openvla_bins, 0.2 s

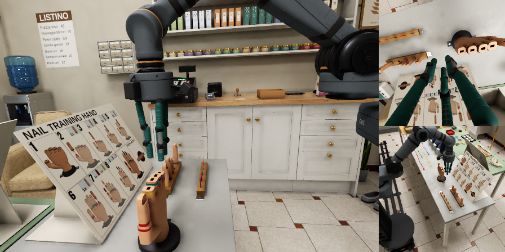R -79 68 550, 5 97 24, 40 20 -89, 28. Base. Camera 1127, -4 -97 -24

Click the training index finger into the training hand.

129 134 165 128 128 128 56 128 128 128
